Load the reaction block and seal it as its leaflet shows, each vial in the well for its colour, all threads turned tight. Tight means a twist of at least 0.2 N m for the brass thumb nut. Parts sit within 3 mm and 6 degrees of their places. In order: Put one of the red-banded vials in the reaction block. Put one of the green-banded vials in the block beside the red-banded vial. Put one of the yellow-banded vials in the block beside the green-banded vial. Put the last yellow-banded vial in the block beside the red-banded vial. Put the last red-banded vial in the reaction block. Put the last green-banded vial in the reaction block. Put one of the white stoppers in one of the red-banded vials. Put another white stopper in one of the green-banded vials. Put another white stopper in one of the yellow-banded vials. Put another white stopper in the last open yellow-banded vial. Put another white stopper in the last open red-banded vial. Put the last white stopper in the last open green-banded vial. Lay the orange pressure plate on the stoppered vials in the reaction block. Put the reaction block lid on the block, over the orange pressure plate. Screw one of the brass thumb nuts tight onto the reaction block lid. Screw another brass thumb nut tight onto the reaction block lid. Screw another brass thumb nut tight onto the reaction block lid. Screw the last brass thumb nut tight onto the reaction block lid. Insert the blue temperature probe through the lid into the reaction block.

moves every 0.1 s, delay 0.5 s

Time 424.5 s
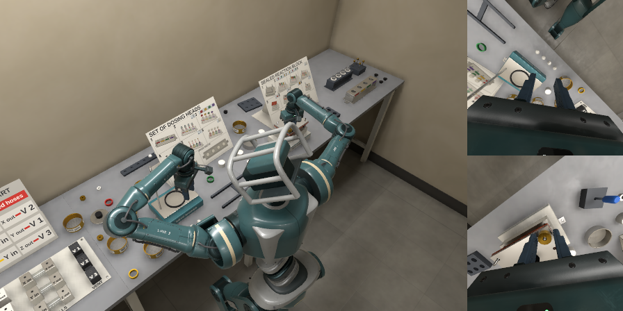C545 R574785583500600500411500454028e622741525 L458752451500600500471500404037e419705388

R500500500500537501500e501497499
R499500500500553501500
R499500500500557500500
R499500500500558500500
R499500500500559501500
R499500500500559501500e501497498
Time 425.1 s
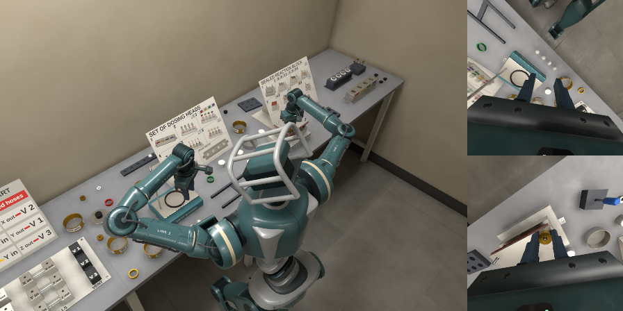C545 R574785583500600500408500460025e622741525 L458752451500600500471500404037e419705388

R499500500500558501500
R499500500500559501500
R499500500500559501500
R499500500500559500500
